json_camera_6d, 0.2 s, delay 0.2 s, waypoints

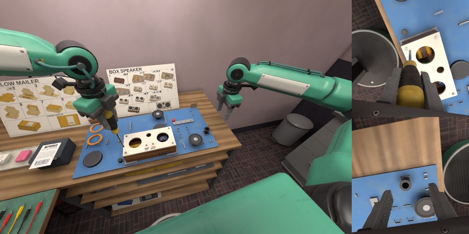R 223 -20 588, -1 72 70, 24 68 -70, 55. L -226 19 427, 0 72 70, 30 -66 68, 29. Base. Camera 576, 0 -72 -70
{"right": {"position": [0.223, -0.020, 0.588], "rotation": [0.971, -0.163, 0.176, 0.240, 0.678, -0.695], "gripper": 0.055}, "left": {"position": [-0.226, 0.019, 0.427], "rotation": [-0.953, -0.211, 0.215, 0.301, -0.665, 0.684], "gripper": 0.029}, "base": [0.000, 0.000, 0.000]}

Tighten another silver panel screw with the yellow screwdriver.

{"right": {"position": [0.223, -0.020, 0.589], "rotation": [0.971, -0.162, 0.178, 0.240, 0.681, -0.692], "gripper": 0.055}, "left": {"position": [-0.223, 0.027, 0.417], "rotation": [-0.989, 0.101, -0.109, -0.149, -0.689, 0.709], "gripper": 0.000}, "base": [0.000, 0.000, 0.000]}
